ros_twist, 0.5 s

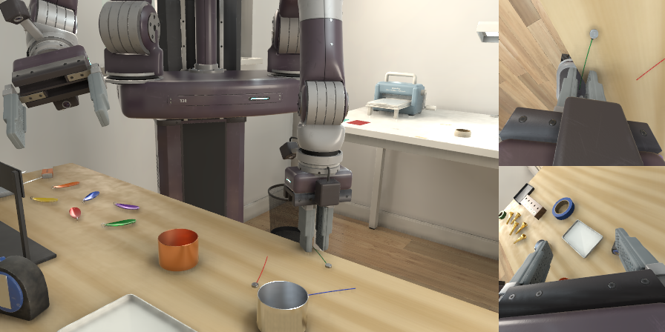R 483 -309 223, 85 6 -52, -8 -97 -24, 94. L 483 53 12, 1 0 -100, -3 -100 0, 17. Camera 1081 -255 341, -91 30 -29, 31 95 2

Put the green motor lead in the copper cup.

right_twist: {linear: {x: 0.000, y: 0.000, z: 0.000}, angular: {x: 0.00, y: 0.00, z: 0.00}}
right_gripper: {position: 0.094}
left_twist: {linear: {x: 0.000, y: 0.000, z: 0.000}, angular: {x: 0.00, y: -0.01, z: 0.00}}
left_gripper: {position: 0.011}
